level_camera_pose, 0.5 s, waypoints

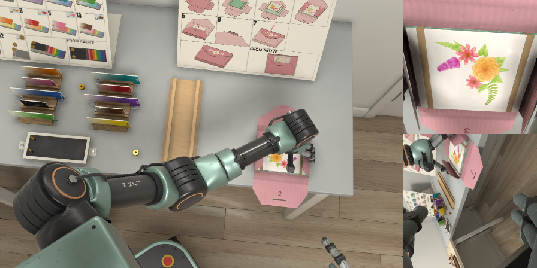R 313 1168 52, -41 54 74, 24 84 -48, 107, tips 0 -63 145, 12 61 147, -12 61 147. L 240 1295 347, 1 100 0, -99 1 10, 126, tips 0 88 137, 12 -83 141, -12 -83 141. Base. Camera 1308, 0 95 30, 100 0 0
R578792263459554574524584452107t500500500i500500500m500500500 L560824337501600500401501510126t500500500i500500500m500500500 B500500500

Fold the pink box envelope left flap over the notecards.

Ri500501500 Lt500492505i500509504m500509504
